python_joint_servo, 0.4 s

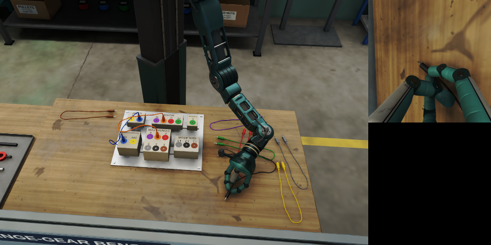R joints 18 22 53 -84 -72 -77, 457 -323 861, -2 -64 -77, 3 77 -64, 17, tips 0 29 105, 5 3 148, -14 8 152. Torso joints 769. Base. Camera 621 -827 1866, -38 51 -77, 80 60 0
arm.servo_j([0.307, 0.380, 0.917, -1.462, -1.260, -1.338])
arm.gripper.move(0.017)
arm.move_thumb(0.000, 0.029, 0.105)
arm.move_index(0.005, 0.003, 0.148)
arm.move_middle(-0.014, 0.008, 0.152)
torso.move(0.769)
base.move(0.000, 0.000, 0.000)

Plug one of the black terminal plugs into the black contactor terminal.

arm.servo_j([0.306, 0.355, 1.033, -1.434, -1.273, -1.435])
arm.gripper.move(0.012)
arm.move_index(-0.002, -0.001, 0.144)
arm.move_middle(-0.010, 0.005, 0.150)
